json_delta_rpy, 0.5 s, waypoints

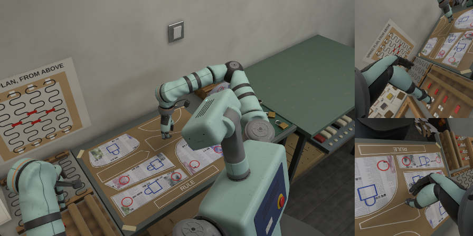R 481 -196 920, 8 -44 -89, -12 88 -45, 18, tips 12 25 105, 18 55 105, 4 55 105. L 465 329 1142, 0 0 -100, -77 64 0, 81, tips 13 10 103, 18 -89 104, 3 -90 105. Base. Camera -69 554 1800, 43 -63 -65, -84 -54 -3

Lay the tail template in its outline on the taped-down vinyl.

{"right": {"position": {"x": 5.6, "y": -127.8, "z": 29.6}, "rotation": {"roll": 4.3, "pitch": 1.3, "yaw": -41.5}, "thumb": {"thumb_x": 0.1, "thumb_y": -0.2, "thumb_z": 0.0}, "index": {"index_x": -0.1, "index_y": -0.5, "index_z": 0.0}, "middle": {"middle_x": 0.0, "middle_y": 0.1, "middle_z": 0.0}}, "left": {"position": {"x": 0.2, "y": -0.6, "z": 0.1}, "rotation": {"roll": 0.1, "pitch": 0.0, "yaw": 0.0}}, "base": {"forward": 0.0, "left": 0.1, "turn_left": 0.0}}
